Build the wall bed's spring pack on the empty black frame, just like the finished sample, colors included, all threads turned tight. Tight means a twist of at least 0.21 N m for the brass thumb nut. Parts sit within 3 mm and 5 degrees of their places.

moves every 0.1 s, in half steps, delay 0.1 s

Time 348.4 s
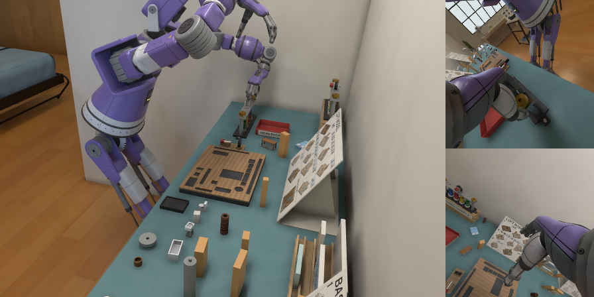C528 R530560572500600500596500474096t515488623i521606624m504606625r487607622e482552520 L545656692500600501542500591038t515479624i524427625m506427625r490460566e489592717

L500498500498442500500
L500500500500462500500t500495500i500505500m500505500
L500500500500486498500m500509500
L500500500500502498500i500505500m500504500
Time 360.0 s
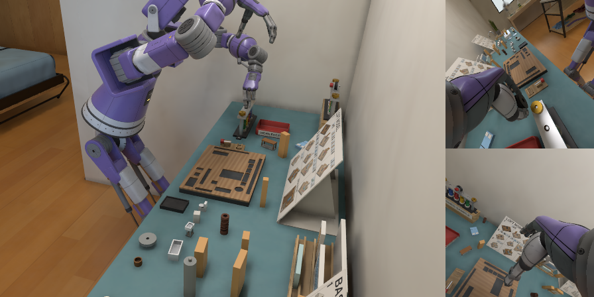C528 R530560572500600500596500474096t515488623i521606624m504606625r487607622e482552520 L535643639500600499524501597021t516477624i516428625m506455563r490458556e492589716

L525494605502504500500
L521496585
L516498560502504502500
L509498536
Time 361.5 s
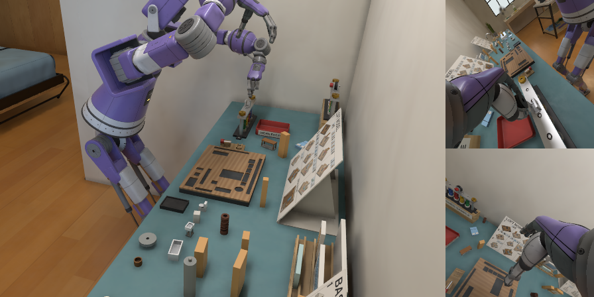C528 R530560572500600500596500474096t515488623i521606624m504606625r487607622e482552520 L539642663501600500527500596021t516477624i516428625m506455563r490458556e485588720

L490512504
L492512502
L496510500
L498506500
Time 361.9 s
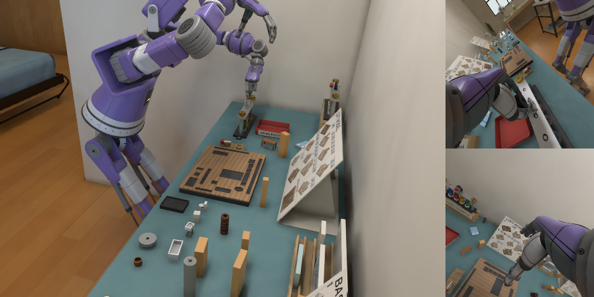C528 R530560572500600500596500474096t515488623i521606624m504606625r487607622e482552520 L538645664501600500527500596021t516477624i516428625m506455563r490458556e484589721

hold
hold
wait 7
L500502500
L500504498
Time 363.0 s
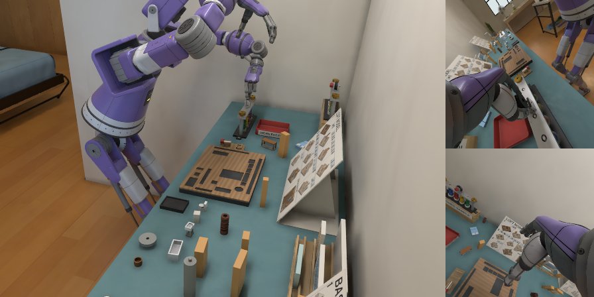C528 R530560572500600500596500474096t515488623i521606624m504606625r487607622e482552520 L538645664501600500527500596021t516477624i516428625m506455563r490458556e484589721

L500508498
L500510500
L502510500
L502508500500498498500
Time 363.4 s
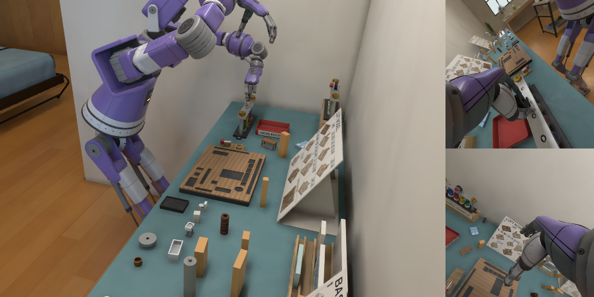C528 R530560572500600500596500474096t515488623i521606624m504606625r487607622e482552520 L538647664501600500527500596021t516477624i516428625m506455563r490458556e484589721

L500504500
hold
hold
hold
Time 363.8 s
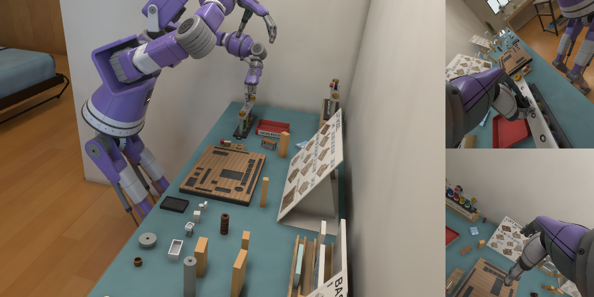C528 R530560572500600500596500474096t515488623i521606624m504606625r487607622e482552520 L538647664502600500526499596021t516477624i516428625m506455563r490458556e484589721

L500506500
L500512500
L500518500
L500522500
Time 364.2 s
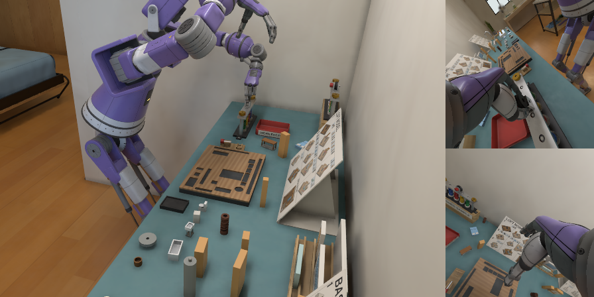C528 R530560572500600500596500474096t515488623i521606624m504606625r487607622e482552520 L538650664502600500526499596021t516477624i516428625m506455563r490458556e484590721

L500522500
L500520500
L502514500
L500508500
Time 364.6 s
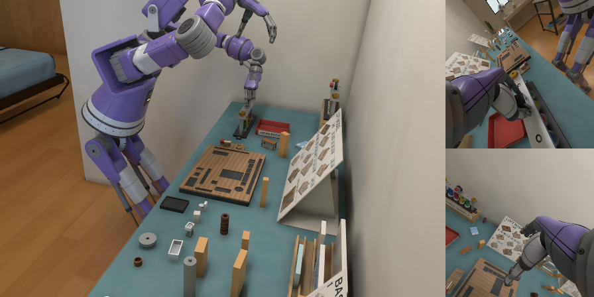C528 R530560572500600500596500474096t515488623i521606624m504606625r487607622e482552520 L538654664502600500526500596021t516477624i516429625m506455563r490458556e485590720

L500504500
Lt501487498i501512498
Lt500496499i500504499
Lt500501500i500499500
Lt500501500i500499500
Lt500501500i500498500
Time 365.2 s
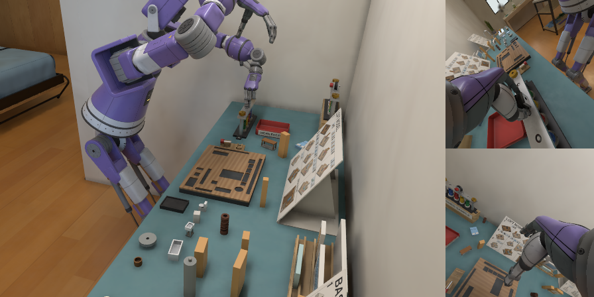C528 R530560572500600500596500474096t515488623i521606624m504606625r487607622e482552520 L538654664502600500526499596023t516479624i516427625m506455563r490458556e485590720

Lt500502500i500498500
Lt500504500i500496500
Li500497500
Lt500503500m500501505r500501504
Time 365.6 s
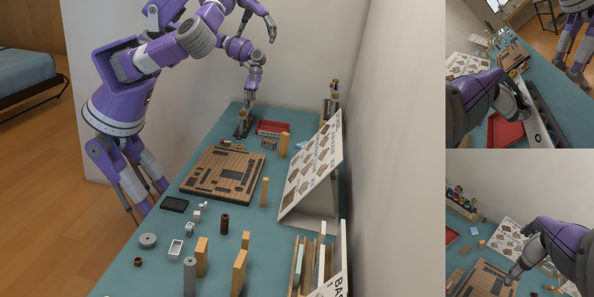C528 R530560572500600500596500474096t515488623i521606624m504606625r487607622e482552520 L538654664502600500526499596028t516483624i516424625m506455563r490458556e485590720

Li500499500m500500506r500501505
Lt500501500i500499500m500500506r500501505
Lm500500506r500501506
Lm500501505r500501505
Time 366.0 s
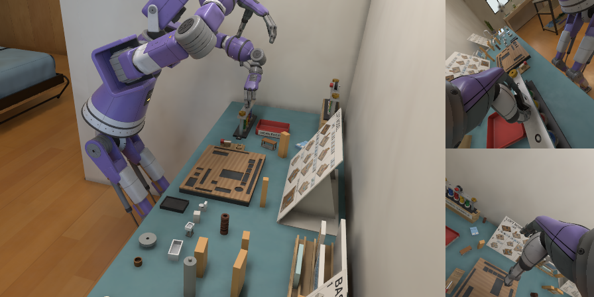C528 R530560572500600500596500474096t515488623i521606624m504606625r487607622e482552520 L538654664502600500526499596030t515484624i516423625m506456570r490459562e485590720

Lr500501504
Lm500500502
L500498500
L500490500
L500480500
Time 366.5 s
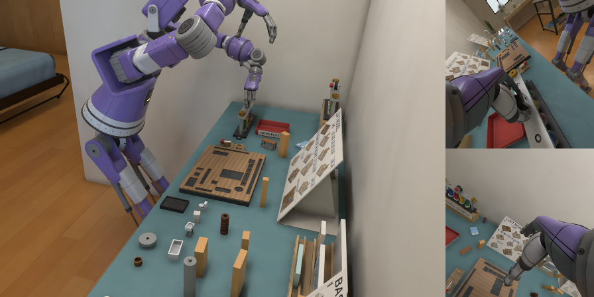C528 R530560572500600500596500474096t515488623i521606624m504606625r487607622e482552520 L538653664502600500526499596030t515484624i516423625m506456574r490460566e484590720

L500462500
L500446498
L496438490i499499500
L489442478t499498500i499502500
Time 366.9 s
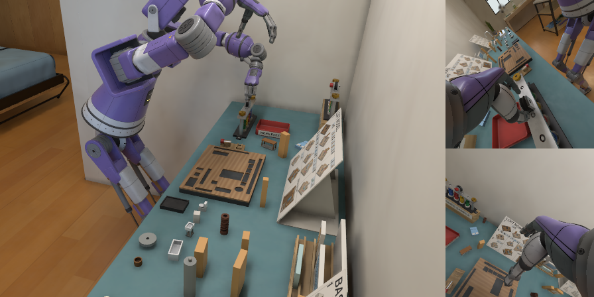C528 R530560572500600500596500474096t515488623i521606624m504606625r487607622e482552520 L537643663502600500526499596030t515484624i515422625m506456574r490460566e483589721

L481460457500498502500t500495500i500504500
L472484433e512492496
L463510411498496502500t500496500i500504500
L457528397t500497500i500504500
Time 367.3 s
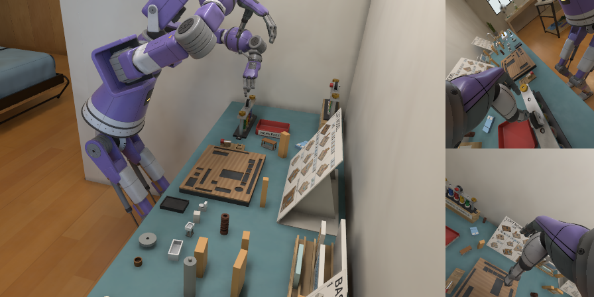C528 R530560572500600500596500474096t515488623i521606624m504606625r487607622e482552520 L532639650501600500525500597023t515480624i515426625m506456574r490460566e486587720

L450538390500496502500t500501500i500500501
L450540386500496500500t500490498i501510498m500500499r500500499
L448540384498494500500t500499500i500501500m499500500r500500501e555512460
L450540390498494500500t501492499i501509498m500500499r500500499
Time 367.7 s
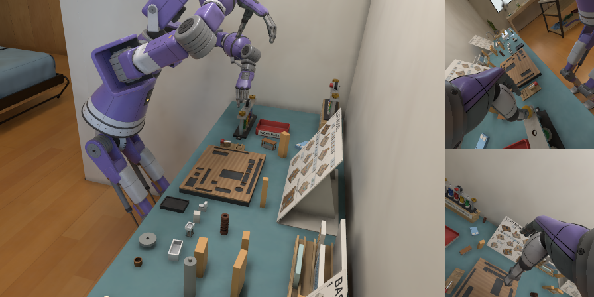C528 R530560572500600500596500474096t515488623i521606624m504606625r487607622e482552520 L522647626501600501521499598014t515474623i516433624m506456574r490460565e496590713

L457546401t501483496i502518495m500500497r500499498
L463552419498498500500t500498500i500502500m501500500r500499500
L474554443498498500500t499507502i499492502m500500502r500500501
L485550464t499513503m500500502
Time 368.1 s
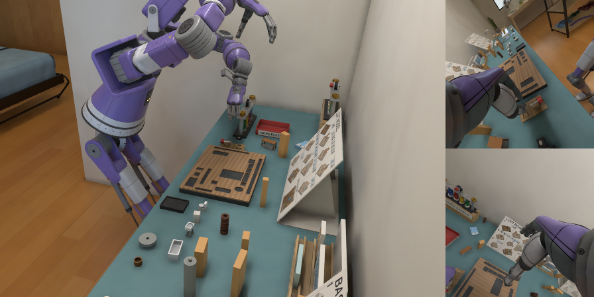C528 R530560572500600500596500474096t515488623i521606624m504606625r487607622e482552520 L515656610500600500520500598003t516466622i517441623m507457572r490459565e506595703

L493542484
L498530496
L500516500
hold
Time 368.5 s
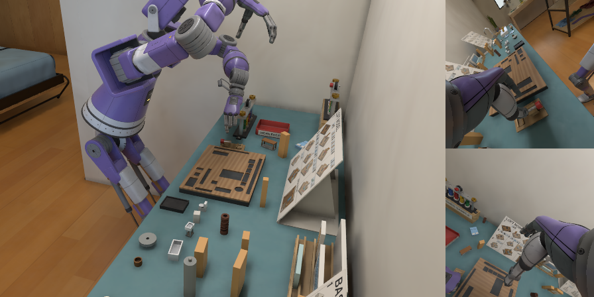C528 R530560572500600500596500474096t515488623i521606624m504606625r487607622e482552520 L514664607500600500519500598019t515477624i516430625m506456574r490460566e508599701

hold
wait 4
L496506502
L490514502
L480524505500498502500
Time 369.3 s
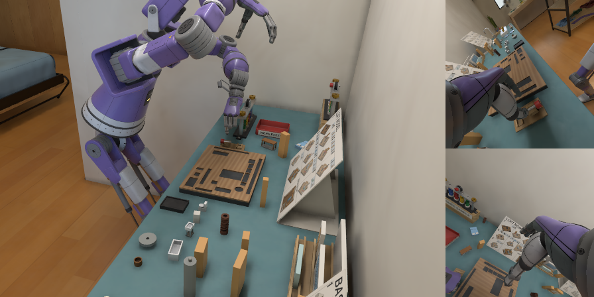C528 R530560572500600500596500474096t515488623i521606624m504606625r487607622e482552520 L513664607501600500519500598019t515477624i516430625m506456574r490460566e507599701

L476532505e496506502
L478536505
L484536503
L490536502
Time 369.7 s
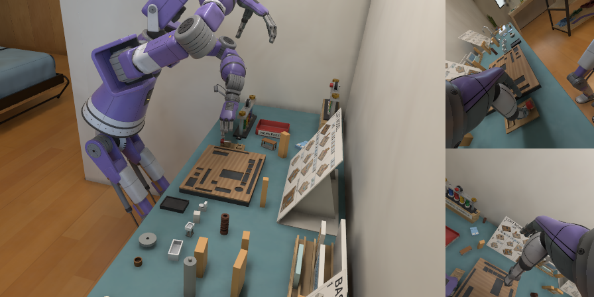C528 R530560572500600500596500474096t515488623i521606624m504606625r487607622e482552520 L509671608500600500518500598019t515477624i516430625m506456574r490460566e506601701

L498532502
L500524500
L500514500
L500506500
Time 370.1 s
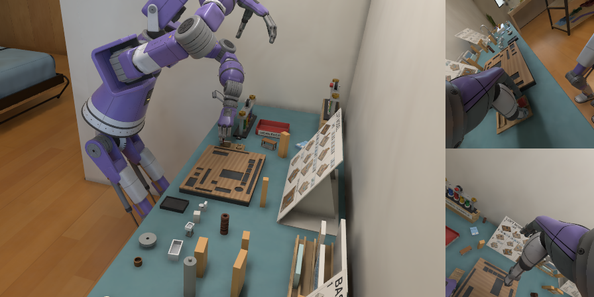C528 R530560572500600500596500474096t515488623i521606624m504606625r487607622e482552520 L508677608500600500518500598019t515477624i516430625m506456574r490460566e506604700

hold
hold
L500500500500502500500t500496500i499502500
Lt500490500i500508500
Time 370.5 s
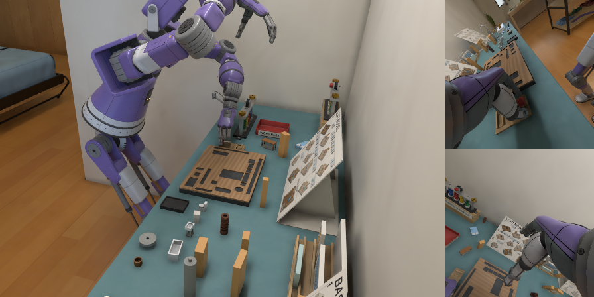C528 R530560572500600500596500474096t515488623i521606624m504606625r487607622e482552520 L508678608500600500519500598017t515475625i515431625m506457574r490460566e506604700

Lt500487500i500512500
L500500500500498500500t500497499i500503499
Lt501489496i502511496m500500498r500500498
Lt502479492i503520492m500500497r500500497
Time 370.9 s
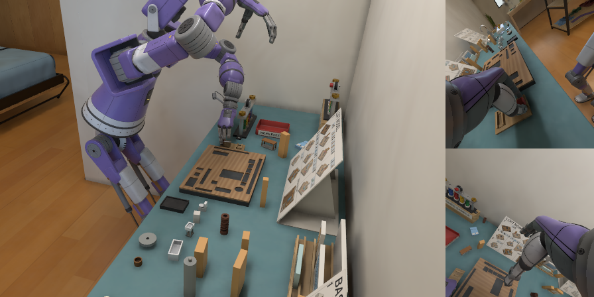C528 R530560572500600500596500474096t515488623i521606624m504606625r487607622e482552520 L508678608500600500518500598007t515469624i515437625m506456574r490460566e506604700

Lt503472489i504526489
Lm500500497r500500497
Lm500500497r500500497
Lt504475490i497524489m500500497
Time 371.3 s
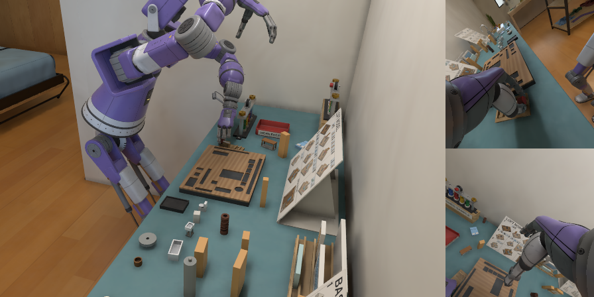C528 R530560572500600500596500474096t515488623i521606624m504606625r487607622e482552520 L508678608500600500518500598003t513466623i525440625m506456569r490460561e506604700

Lt506475490m500500497r500500497
hold
Lt511474489i505523490m500500497r500499497
hold
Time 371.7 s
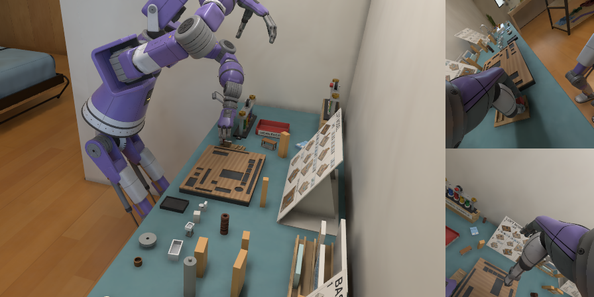C528 R530560572500600500596500474096t515488623i521606624m504606625r487607622e482552520 L508678608500600500518500598004t511467624i515439624m507456566r490459558e506604700

L500492500m500500497r500499498
L500480500
L500462500t503475490m500499498r500499499
L500448502t499483493i503516493
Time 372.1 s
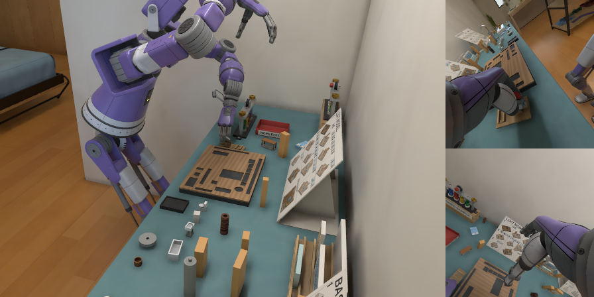C528 R530560572500600500596500474096t515488623i521606624m504606625r487607622e482552520 L508673608500600500518500598000t520456620i517448622m507456563r490458556e506602701

L502434508m500499499r500498499
L505424516t498491497i502510497
L507428536t498493498i501508498
L512438556500502500500t499490496i502511496
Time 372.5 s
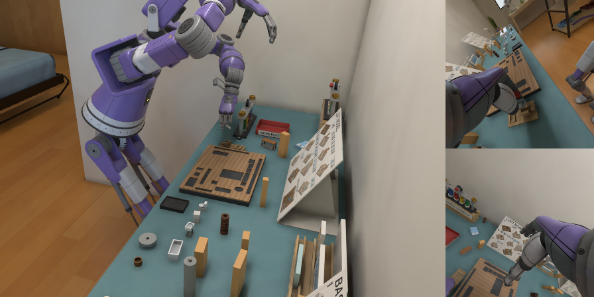C528 R530560572500600500596500474096t515488623i521606624m504606625r487607622e482552520 L509659612500600500518500598000t519457622i517447623m507455562r490456556e503596706

L519448581500504500500t499487495i502513494
L523458599502504502500t500487494i503514494
L526462613502504502500t500484493i503516493
L526464617500506502500t500485494i503515494
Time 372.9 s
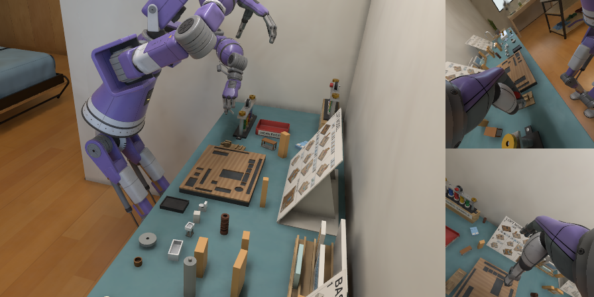C528 R530560572500600500596500474096t515488623i521606624m504606625r487607622e482552520 L513648634500600500521500598000t519457622i519447624m507455562r490456556e488590719

L528466619t500486494
L528468619500504502500t498488495i499513494
L525476609502504502500t497491497i495509496
L523486597502504500500t497494498i495506497
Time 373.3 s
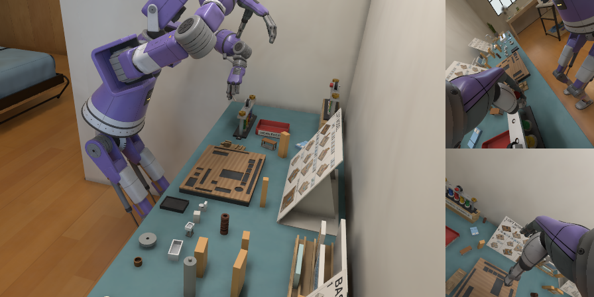C528 R530560572500600500596500474096t515488623i521606624m504606625r487607622e482552520 L518642655499600499524501597000t518457622i519447624m507455562r490456556e472586726

L519508579502504500500t498496499i498505498
L512528558t498506502i499495502m500501512r500503510
L507544534i498496502
L504550514i499496501
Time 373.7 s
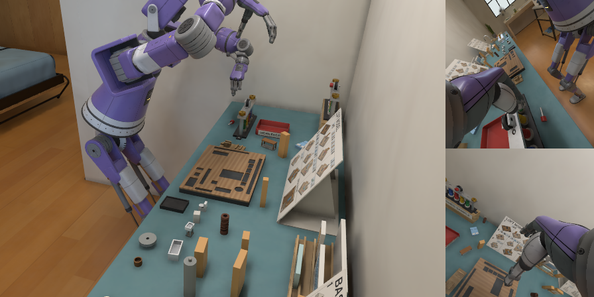C528 R530560572500600500596500474096t515488623i521606624m504606625r487607622e482552520 L520647668499600499526501597000t516461624i517444625m507457571r490459563e469586727

L502542504
L500528502r500500501
L500512500
hold
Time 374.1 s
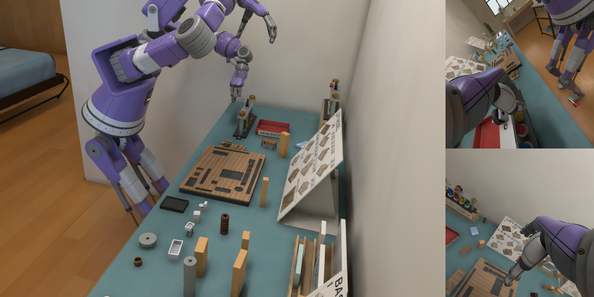C528 R530560572500600500596500474096t515488623i521606624m504606625r487607622e482552520 L521653669499600500526500597000t515463624i516443625m507456574r490459566e470586726

L500500500
hold
hold
hold
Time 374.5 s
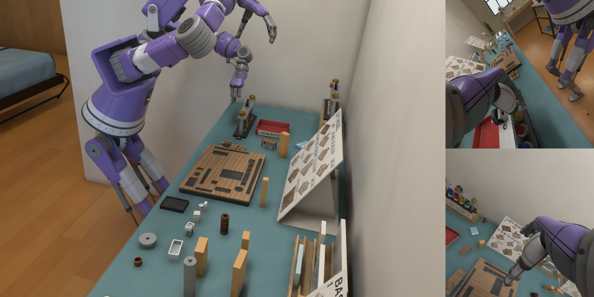C528 R530560572500600500596500474096t515488623i521606624m504606625r487607622e482552520 L521653669499600500526500597000t515463625i516442625m507456574r490459566e470586726

hold
hold
hold
hold
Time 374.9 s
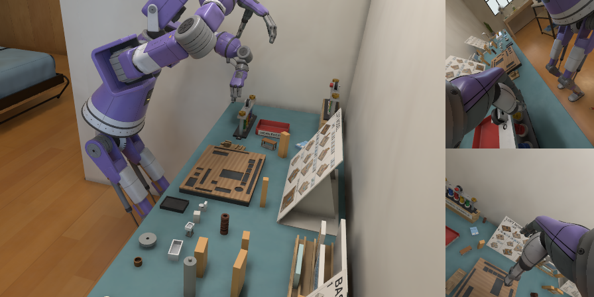C528 R530560572500600500596500474096t515488623i521606624m504606625r487607622e482552520 L521653669499600500526500597000t515463625i516442625m507456574r490459566e470586726

hold
hold
hold
hold
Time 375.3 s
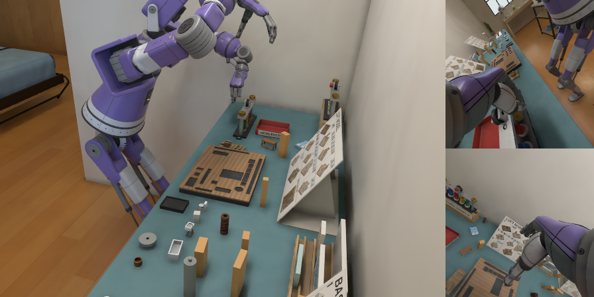C528 R530560572500600500596500474096t515488623i521606624m504606625r487607622e482552520 L521653669499600500526500597000t515463625i516442625m507456574r490459566e470586726

hold
hold
hold
B497499500
B488498500
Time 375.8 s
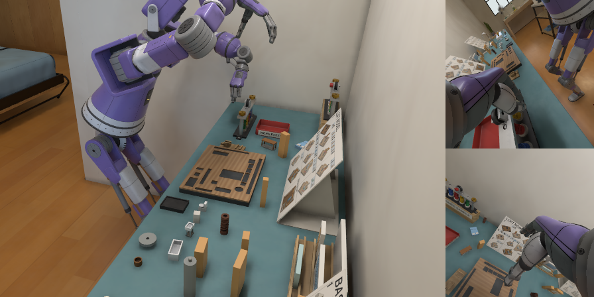C528 R529560572500600500596500474096t515488623i521606624m504606625r487607622e482552520 L520653669499600500526500597000t515463625i516442625m507456574r490459566e470586726

B476497500
L494498500500500500500 B463495500
B452493500
B443492500
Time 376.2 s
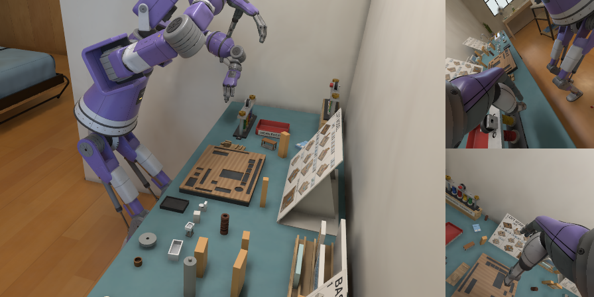C528 R516560574500600500596500474096t515488623i521606624m504606625r487607622e467552522 L507653670499600500526500597000t515463625i516442625m507456574r490459566e456586728

L496498500 B438491500
B435490499
B436491499
B438491500
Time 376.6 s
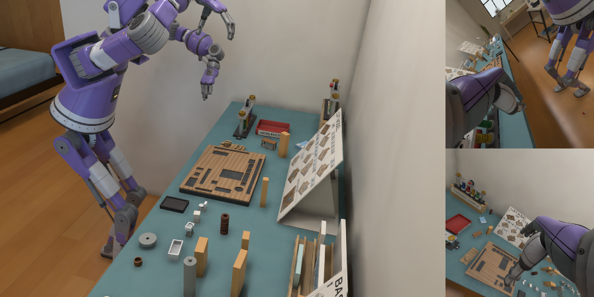C528 R488559577500600500596500474096t515488623i521606624m504606625r487607622e440552525 L479653673499600500526500597000t515463625i516442625m507456574r490459566e429586731

B444492500
B451493500
B462495500
B473496500
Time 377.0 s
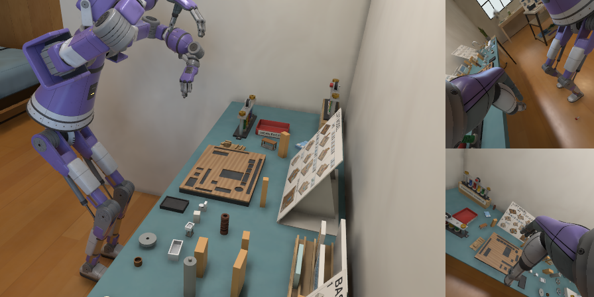C528 R465559580500600500596500474096t515488623i521606624m504606625r487607622e419552528 L456653677499600500526500597000t515463625i516442625m507456574r490459566e407586734

B487498500
hold
hold
hold
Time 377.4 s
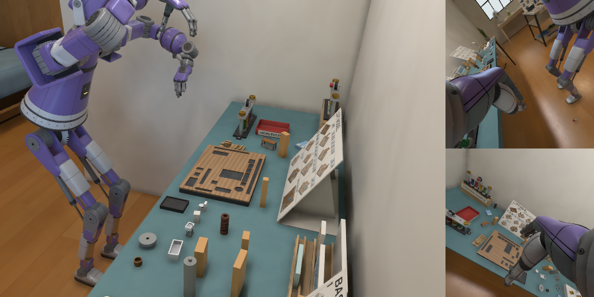C528 R464560580500600500596500474096t515488623i521606624m504606625r487607622e416552528 L455653677499600500526500597000t515463625i516442625m507456574r490459566e404586734

hold
hold
hold
hold
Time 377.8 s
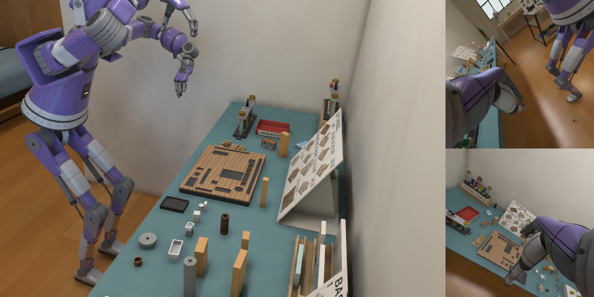C528 R464560580500600500596500474096t515488623i521606624m504606625r487607622e416552528 L455653677499600500526500597000t515463625i516442625m507456574r490459566e404586734

hold
hold
R492504492 L498504500500494500500t500504500i500497500
R483508481e481498475 L496510502500486500500t500510500i499491500
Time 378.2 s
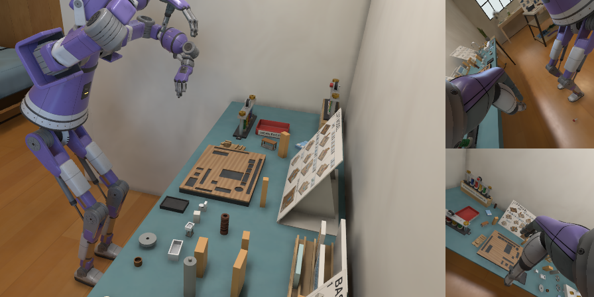C528 R463560580500600500596500474096t515488623i521606624m504606625r487607622e416553528 L455653677499600500524500597000t515464625i516442625m507456574r490459566e404586735

R471516463e460496451 L494520502500472500500t500512500i499489500
R458522447e438490434 L492528504500460500500
R446528434e420494422 L488536504500452500500
R438532426e407500421 L486538506500448500500i500498500
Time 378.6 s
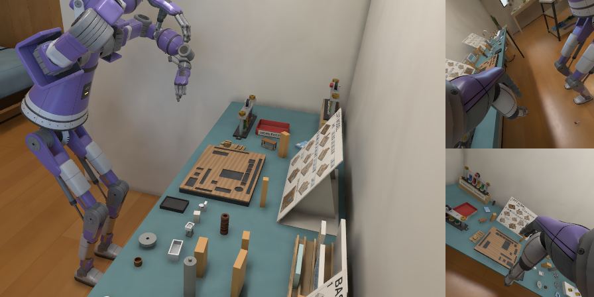C528 R455564570500600500596500474096t515488623i521606624m504606625r487607622e404551515 L453659677499600500498500600017t515475625i515432625m507456574r490459566e398585736

R436536422e410520423 L486540506500444500500
R435534420e416534431 L488542506502442498500
R438534422e418544439 L488542506502444498500
R438534424e414548445 L488542506500444500500
